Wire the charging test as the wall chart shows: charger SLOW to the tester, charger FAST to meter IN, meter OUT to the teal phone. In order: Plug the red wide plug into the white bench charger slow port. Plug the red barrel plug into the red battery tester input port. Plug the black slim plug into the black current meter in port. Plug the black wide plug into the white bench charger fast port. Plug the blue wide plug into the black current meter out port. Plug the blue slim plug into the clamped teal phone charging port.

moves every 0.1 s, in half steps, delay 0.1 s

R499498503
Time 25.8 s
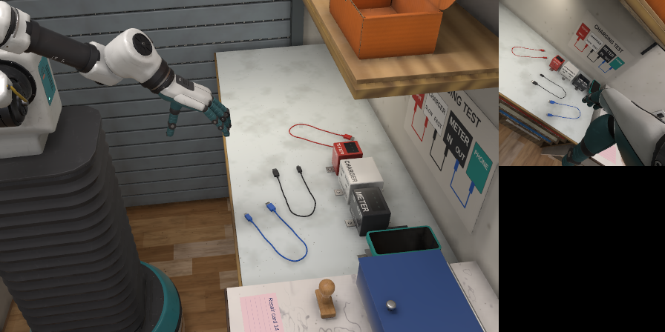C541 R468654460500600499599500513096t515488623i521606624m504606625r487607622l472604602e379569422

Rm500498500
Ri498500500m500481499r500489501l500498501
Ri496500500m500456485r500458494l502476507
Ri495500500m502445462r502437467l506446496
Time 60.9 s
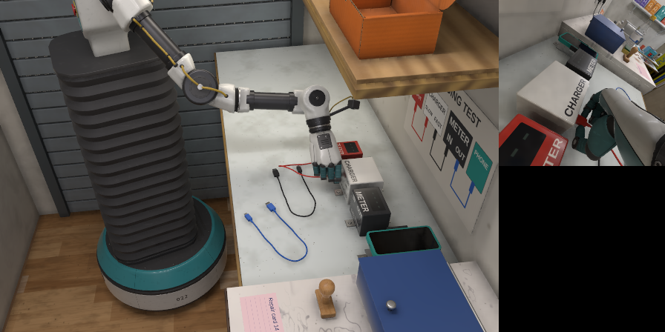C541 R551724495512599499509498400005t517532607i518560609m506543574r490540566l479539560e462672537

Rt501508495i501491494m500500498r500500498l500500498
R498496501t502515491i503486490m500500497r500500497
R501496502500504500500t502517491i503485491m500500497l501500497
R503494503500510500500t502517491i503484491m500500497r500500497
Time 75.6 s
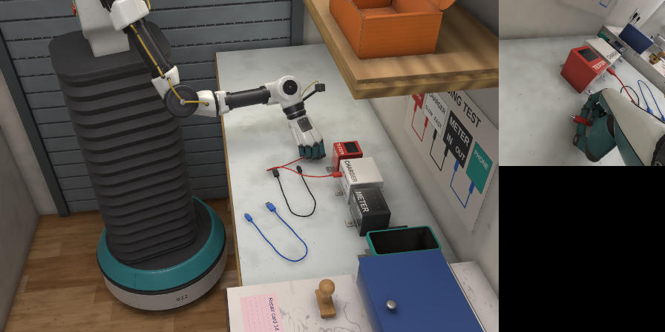C541 R542734532511599504541499409000t518536605i521556606m506543572r490540563l479539557e445687547

Rm500500497r500500497l500500498
Rt502516491m500500497r500500497l500500498
hold
Rm500500497r500501497l500501498
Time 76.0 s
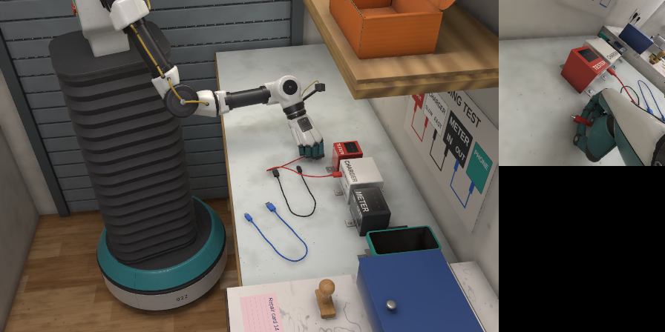C541 R542734532511599504541499409000t518536605i519556607m506544567r490540559l479539554e445687547

hold
Rm500500497
R498488501m500501498r499501499l500501499
R498472501500502500500
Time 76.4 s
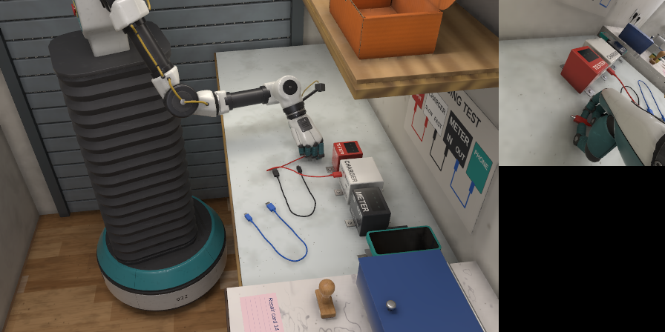C541 R542734532511599504541499409000t518536605i519556607m506544564r490541557l479540552e445687547

R493452492500508500500
R484442478500516500500m500501499r500502499l500501499
R480442454498526501500
R482450430498538501500
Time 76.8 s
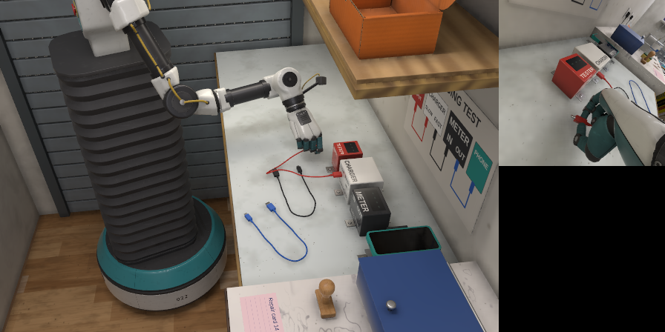C541 R541726530512599504535499406000t518536605i519556607m506545563r490542556l478542551e445686544

R495462419498540501500
R514478427500532500500
R526498453502520499500
R526516478502510499500
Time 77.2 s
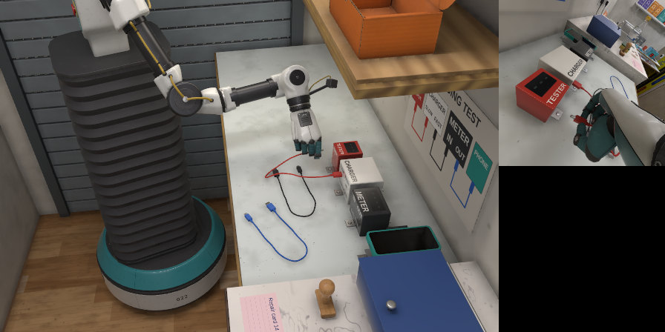C541 R541720515512599500512499401000t518536605i519556607m506545562r490543556l478542551e450681537

R516522497500504500500
R505514502
hold
hold
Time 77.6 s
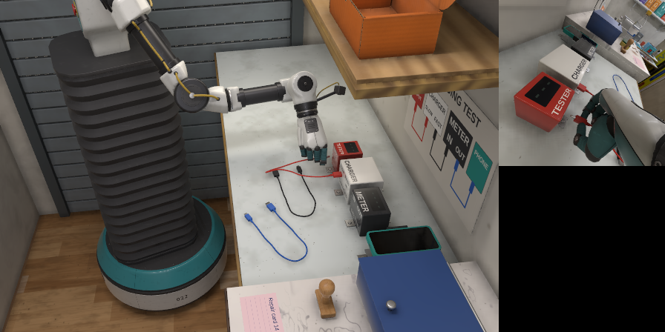C541 R544723513512599501509499400000t518536605i519556607m506545562r490543556l478542551e454679540

hold
R498496501
hold
R498494501
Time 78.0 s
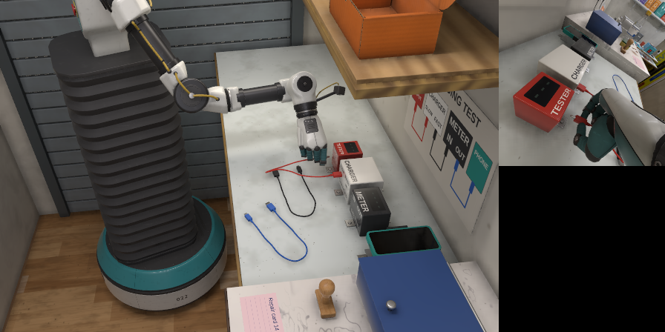C541 R544723513512599500509499400000t518536605i519556607m506545562r490543556l478542551e454679540

hold
hold
R498496501
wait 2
R501496502505504502500
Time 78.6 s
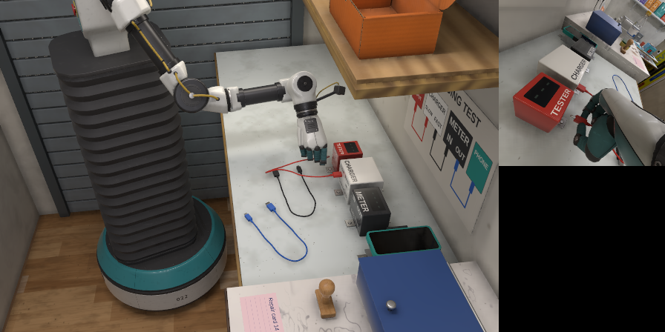C541 R544723513512599500509499400000t518536605i519556607m506545562r490543556l478542551e454679540

R505496502508508504500
R510496503510510505500
R510498505510510505500
R510498505
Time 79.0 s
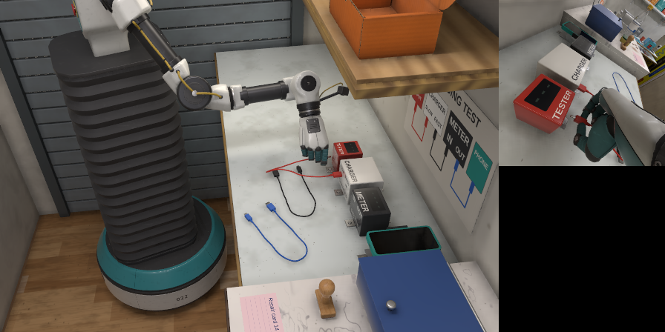C541 R545723513510599504505504400000t518536605i519556607m506545562r490543556l478542551e457678541

R510498503
R510496503
R508494504
R508494504500502500500
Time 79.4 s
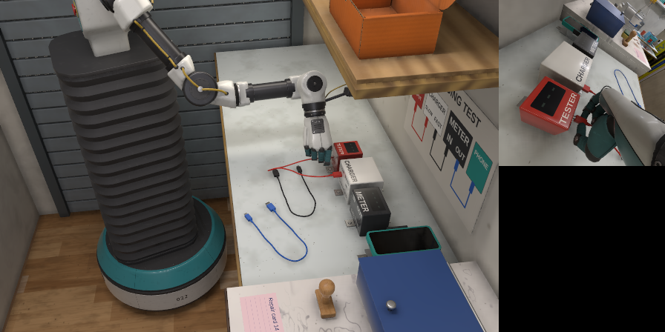C541 R547724514509599507502507400000t518536605i519556607m506545562r490543556l478542551e461676543

R507496502499504498500
R510494503499506498500
R510494505499508498500
R513494506500508500500
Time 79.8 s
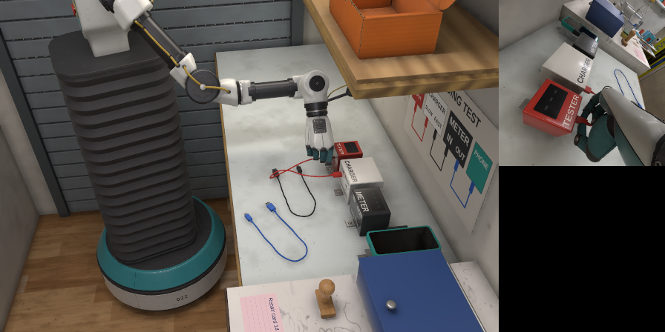C541 R549724514509599506500507400000t517536605i519556607m506545562r490543556l478542551e463675545

R515496505500508500500
R517494505
R518494504t505516491
R521494505
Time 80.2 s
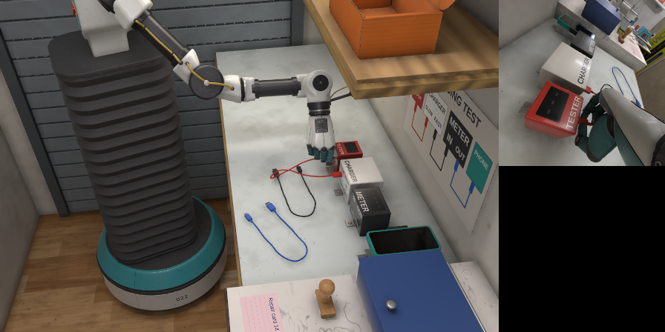C541 R549724514509599506494507400000t515537605i519556607m506545562r490543556l478542551e466673547

R523494505499498498500
R521494505
R521492505
hold
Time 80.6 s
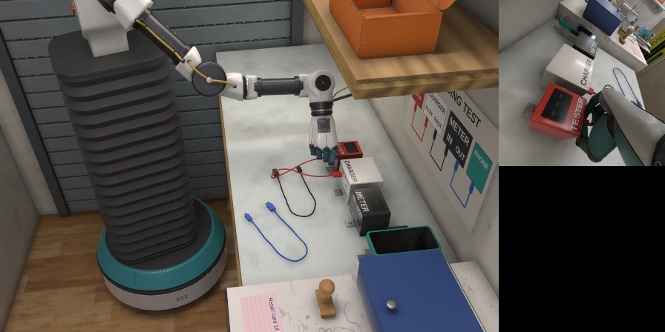C541 R551724514509599506495506400000t514537605i519556607m506545562r490543556l478542551e468672549

hold
hold
R514492504502490499500t503508496i502491496
R510492503502482499500t501500500i500499500
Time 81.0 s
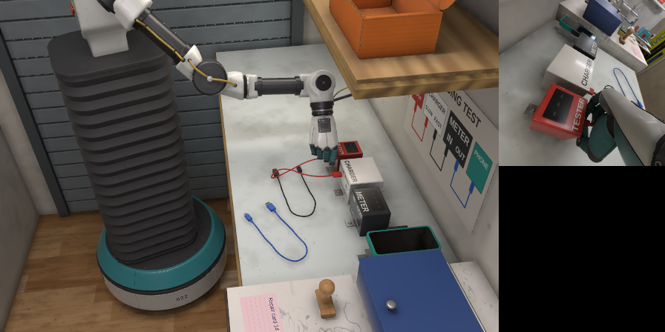C541 R551724514509599506495506400000t513537605i519556607m506545562r490543556l478542551e469671549

R505492502499480498500t500498500i500502500
R499492503500484500500t501496501i499504499
R494488502500488500500t500496500i499504499
R492482501500492500500t500497500
